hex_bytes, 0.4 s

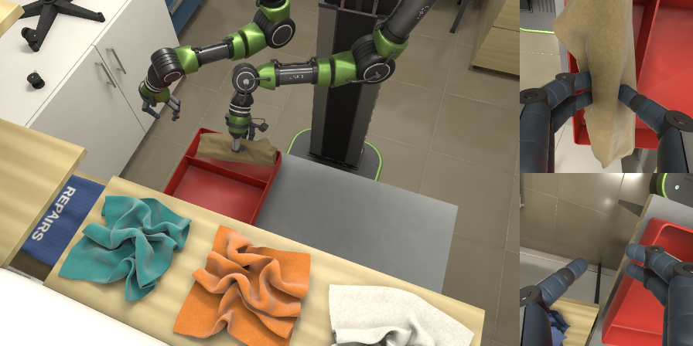R -390 1017 789, 0 100 0, 100 0 0, 40, tips 0 -29 145, 12 28 146, -12 28 146. L -127 1025 669, 1 100 0, -39 0 -92, 22, tips 0 19 144, 12 -20 146, -12 -20 146. Base. Camera 1183, -7 88 48, 100 8 0

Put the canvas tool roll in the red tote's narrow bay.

800800800800800800AF18008008008008008008008008007627F59D48027EF7FEF21800800800800800800800800800800800800
